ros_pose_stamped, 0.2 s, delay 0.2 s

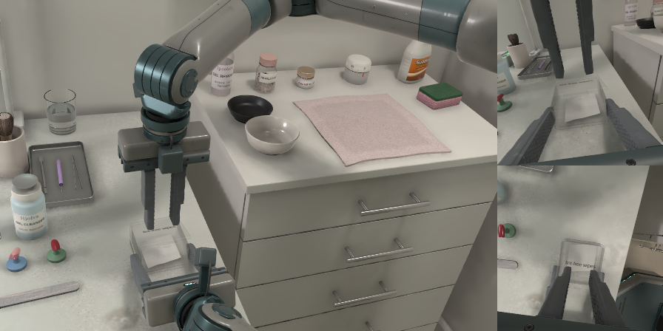R 553 -429 90, 0 -1 -100, -100 -4 0, 31. L 552 -408 20, 4 -94 -34, -100 -4 0, 85. Camera 723 266 701, -34 -75 -57, -94 34 11
right_pose: {position: {x: 0.5525, y: -0.4292, z: 0.0904}, orientation: {x: 0.721, y: -0.693, z: 0.004, w: 0.004}}
right_gripper: {position: 0.0306}
left_pose: {position: {x: 0.5522, y: -0.4079, z: 0.0203}, orientation: {x: 0.591, y: -0.567, z: 0.412, w: 0.399}}
left_gripper: {position: 0.0847}

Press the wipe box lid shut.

right_pose: {position: {x: 0.5512, y: -0.4141, z: 0.0501}, orientation: {x: 0.722, y: -0.692, z: 0.003, w: 0.003}}
left_pose: {position: {x: 0.5523, y: -0.4080, z: 0.0196}, orientation: {x: 0.592, y: -0.567, z: 0.412, w: 0.399}}
left_gripper: {position: 0.0807}
